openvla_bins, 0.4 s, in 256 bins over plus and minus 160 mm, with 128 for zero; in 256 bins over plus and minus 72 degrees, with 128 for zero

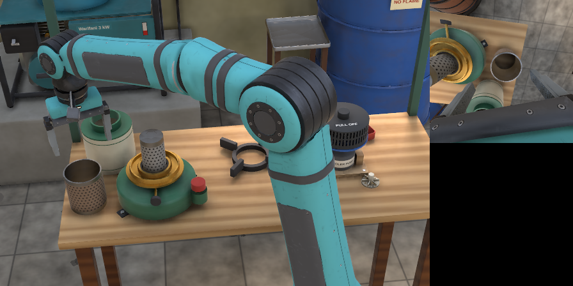R -296 -3 1486, 4 79 61, -91 29 -31, 109. Camera 1799, -4 -79 -62

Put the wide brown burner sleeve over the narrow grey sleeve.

123 151 144 127 109 113 253
